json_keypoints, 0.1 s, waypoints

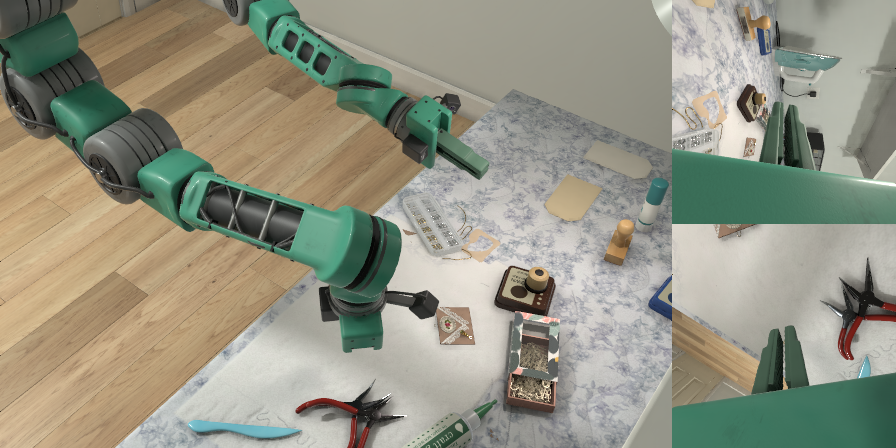R 513 -185 56, -15 25 -96, 67 -69 -29, 6. L 512 132 123, 98 -3 -17, 15 -31 94, 5. Base. Camera 880 -706 876, -44 57 -70, 78 62 1
{"right": {"points": [531.2, -215.1, 171.1, 504.2, -175.8, 60.2, 521.3, -193.5, 52.8]}, "left": {"points": [394.1, 135.6, 144.4, 514.1, 127.6, 135.2, 510.3, 135.5, 111.7]}, "base": [0.0, 0.0, 0.000]}

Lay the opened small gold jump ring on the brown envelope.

{"right": {"points": [529.6, -227.0, 182.5, 513.5, -175.4, 74.9, 518.7, -193.2, 67.4]}, "left": {"points": [380.8, 27.1, 137.1, 499.9, 8.8, 129.2, 496.5, 18.4, 103.6]}, "base": [-0.1, 0.2, 0.000]}
